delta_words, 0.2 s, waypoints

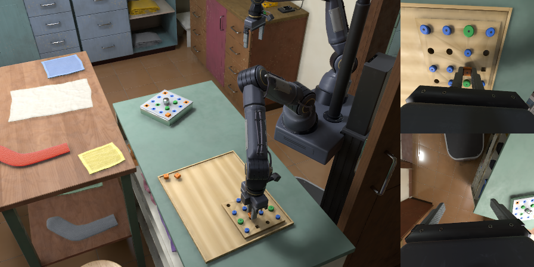R 254 849 1734, 0 100 0, -67 0 -74, 110. L 181 1111 893, 0 100 0, 40 0 -92, 19. Base. Camera 1157, 0 64 77, 100 1 0

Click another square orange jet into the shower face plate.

R right 0 tipaway 0 L up 3 tipaway 0 close 19 B500500500
